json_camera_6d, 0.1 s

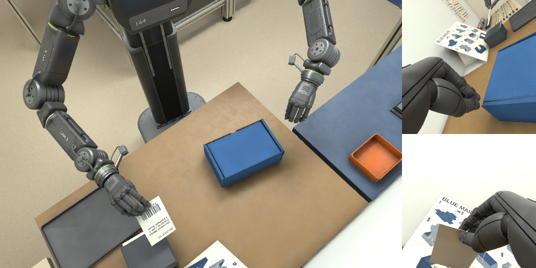R -141 183 763, 73 65 21, 23 5 -97, 0, tips 13 35 103, 19 43 105, 3 46 104, -10 48 101, -23 44 91. L 265 -52 900, -13 73 67, 50 -54 68, 0, tips 12 -33 105, 18 -40 105, 3 -41 105, -11 -42 102, -23 -44 92. Base. Camera 938, -6 -47 -88
{"right": {"position": [-0.141, 0.183, 0.763], "rotation": [0.642, -0.758, 0.116, 0.234, 0.051, -0.971], "gripper": 0.000, "thumb": [0.013, 0.035, 0.103], "index": [0.019, 0.043, 0.105], "middle": [0.003, 0.046, 0.104], "ring": [-0.010, 0.048, 0.101], "little": [-0.023, 0.044, 0.091]}, "left": {"position": [0.265, -0.052, 0.900], "rotation": [-0.858, -0.425, 0.288, 0.496, -0.540, 0.679], "gripper": 0.000, "thumb": [0.012, -0.033, 0.105], "index": [0.018, -0.040, 0.105], "middle": [0.003, -0.041, 0.105], "ring": [-0.011, -0.042, 0.102], "little": [-0.023, -0.044, 0.092]}, "base": [0.000, 0.000, 0.000]}

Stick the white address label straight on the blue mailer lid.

{"right": {"position": [-0.089, 0.137, 0.780], "rotation": [0.653, -0.749, 0.111, 0.219, 0.046, -0.975], "gripper": 0.000, "thumb": [0.014, 0.044, 0.100], "index": [0.017, 0.034, 0.101], "middle": [0.003, 0.044, 0.103], "ring": [-0.010, 0.048, 0.101], "little": [-0.023, 0.045, 0.091]}, "left": {"position": [0.266, -0.052, 0.900], "rotation": [-0.858, -0.425, 0.289, 0.496, -0.540, 0.680], "gripper": 0.000, "thumb": [0.012, -0.037, 0.104], "index": [0.018, -0.039, 0.104], "middle": [0.003, -0.040, 0.105], "ring": [-0.011, -0.042, 0.102], "little": [-0.023, -0.044, 0.092]}, "base": [0.000, 0.000, 0.000]}
